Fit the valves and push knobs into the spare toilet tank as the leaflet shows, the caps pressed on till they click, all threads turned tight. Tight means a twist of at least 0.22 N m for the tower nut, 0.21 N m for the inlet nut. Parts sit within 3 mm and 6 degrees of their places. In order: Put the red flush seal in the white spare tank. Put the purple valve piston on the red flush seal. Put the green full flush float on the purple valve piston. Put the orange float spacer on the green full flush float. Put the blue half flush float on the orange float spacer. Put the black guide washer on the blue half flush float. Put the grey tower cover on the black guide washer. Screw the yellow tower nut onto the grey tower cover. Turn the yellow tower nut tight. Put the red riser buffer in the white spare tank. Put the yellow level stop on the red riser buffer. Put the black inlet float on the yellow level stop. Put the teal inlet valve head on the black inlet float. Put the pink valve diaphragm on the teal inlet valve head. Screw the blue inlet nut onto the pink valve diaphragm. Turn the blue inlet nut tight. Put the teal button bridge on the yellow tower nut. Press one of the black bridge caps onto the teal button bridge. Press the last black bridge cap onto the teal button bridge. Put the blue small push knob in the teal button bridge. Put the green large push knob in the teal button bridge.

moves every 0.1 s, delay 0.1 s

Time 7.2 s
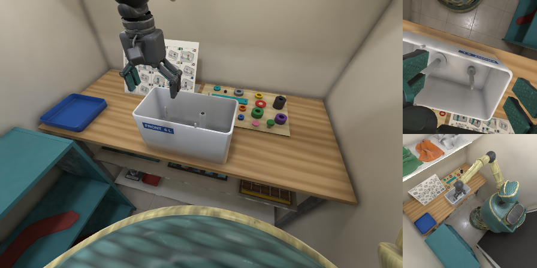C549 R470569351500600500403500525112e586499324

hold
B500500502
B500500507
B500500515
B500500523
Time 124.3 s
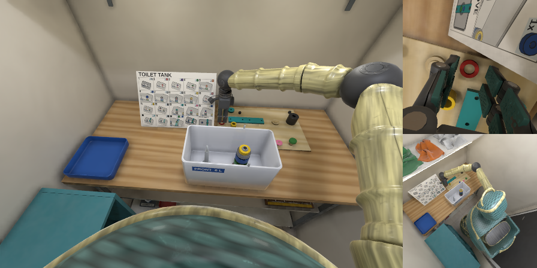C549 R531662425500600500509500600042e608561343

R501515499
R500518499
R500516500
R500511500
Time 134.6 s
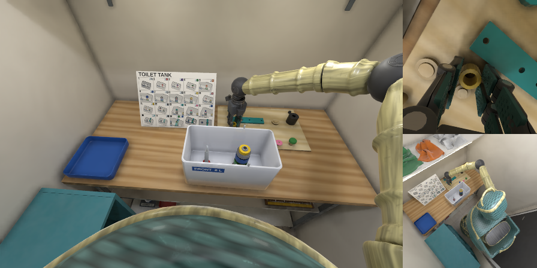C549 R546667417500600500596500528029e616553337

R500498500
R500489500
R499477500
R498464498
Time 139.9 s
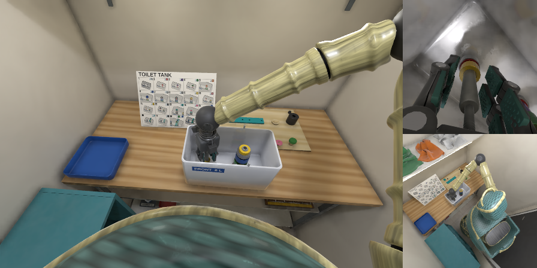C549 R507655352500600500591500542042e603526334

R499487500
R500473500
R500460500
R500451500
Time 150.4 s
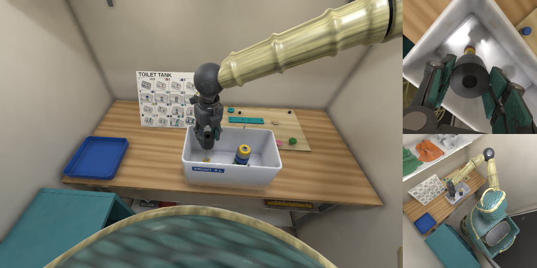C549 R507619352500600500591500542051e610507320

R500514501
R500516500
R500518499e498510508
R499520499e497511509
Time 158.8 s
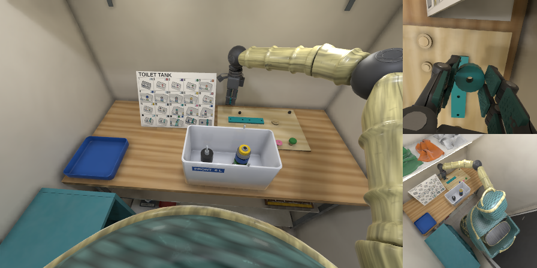C549 R540639432500600501534499594039e611550339

R483478454499513500500
R483478454499513500500
R483479455499513501500
R483479455499513501500
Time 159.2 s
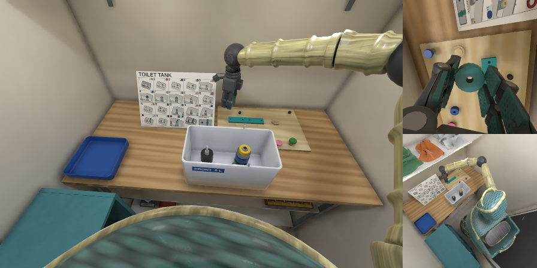C549 R533629413500600501551499586039e617537333

R483480454499513500500
R483481453499513500500
R482484452499513500500
R481488452499513501500
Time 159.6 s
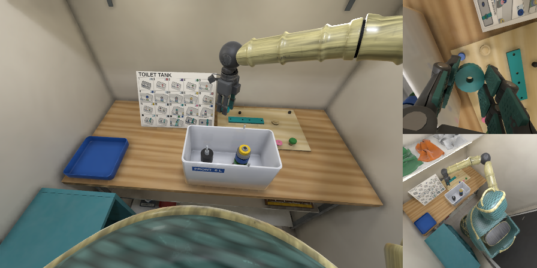C549 R527622395500600501565499576039e619529328

R481492451499513501500
R482495451499513500500
R482497450499513500500
R481499450499513500500
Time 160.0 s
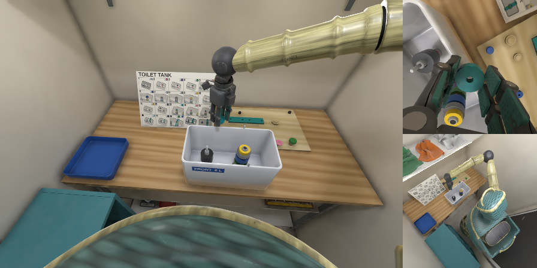C549 R520619374500600501578499562039e619519322

R481500451499513500500
R481503452499513501500
R483509458499510501500
R487515467500508500500
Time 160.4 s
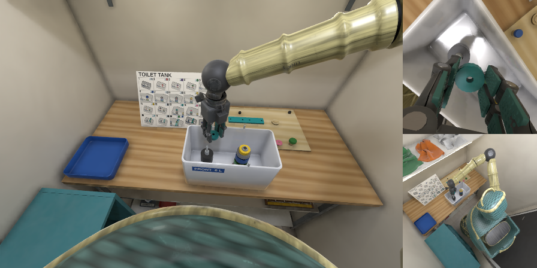C549 R512620353500600500589500546039e616510319

R492518480
R497518491
R499511498
hold
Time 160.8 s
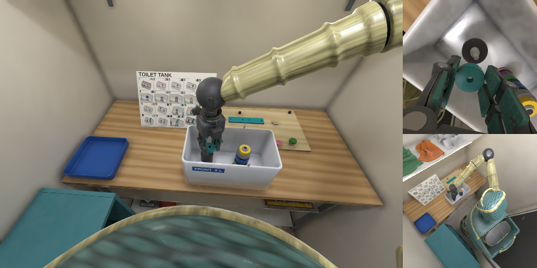C549 R509627345500600500591500542039e611510321

hold
hold
R500500500
hold
R499501504
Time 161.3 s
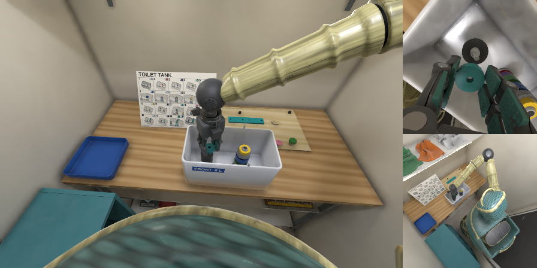C549 R509627346500600500591500542039e611510321

R496503512
R495505516
R495505514
R497506508
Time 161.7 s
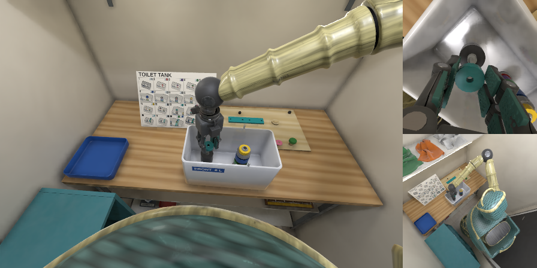C549 R508628350500600500591500542039e609511323

R499508502
R500508500
hold
hold
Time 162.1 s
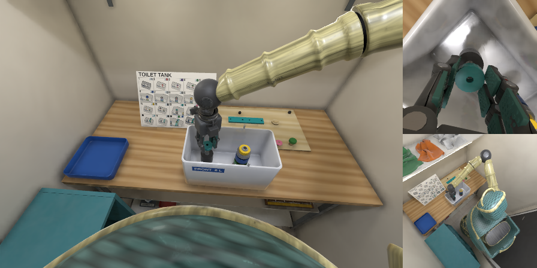C549 R507632352500600500591500542039e608513325

hold
hold
hold
R500508500
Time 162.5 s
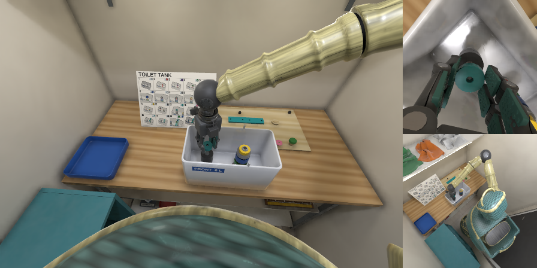C549 R507632352500600500591500542039e608513325

R500516500
R500518500
R500515500
R500509499500500500500
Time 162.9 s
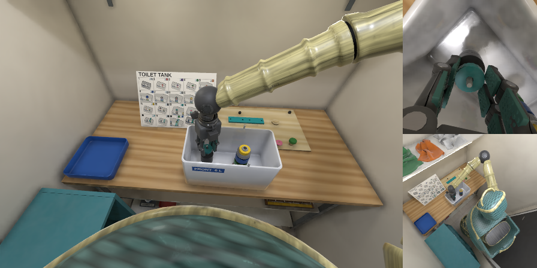C549 R507638352500600500591500542039e606517328

hold
hold
R500500500
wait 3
R500500500500500500513
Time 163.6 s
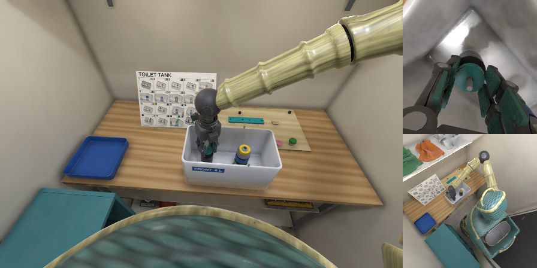C549 R507639352500600500591500542039e606517328

hold
hold
hold
R499495500
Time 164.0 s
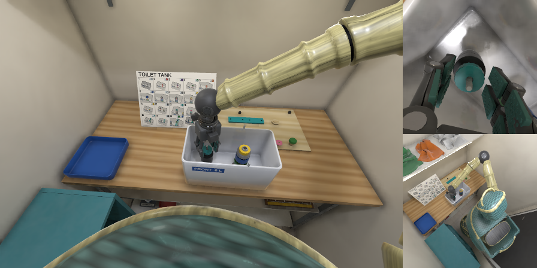C549 R507639352500600500591500542052e606517328

R499483500
R502470501500501500500
R507460502500502500500
R518459506500503500497
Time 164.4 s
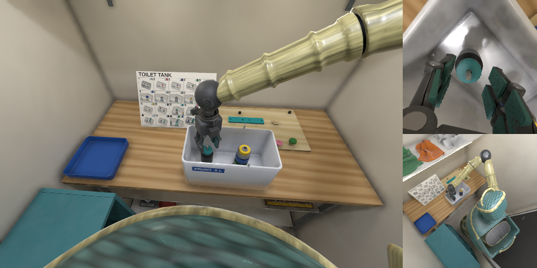C549 R508630352500600500591500541052e608513325

R534471512500504500500
R546485516499505500500
R552496518499506500500
R553500519500506500500
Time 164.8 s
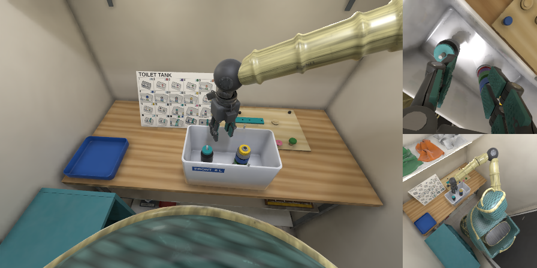C549 R523619358500600500594500535049e621509315

R552500518500505499500
R552499518500505499500
R552500519500506499500
R553501518500506499500e529512479
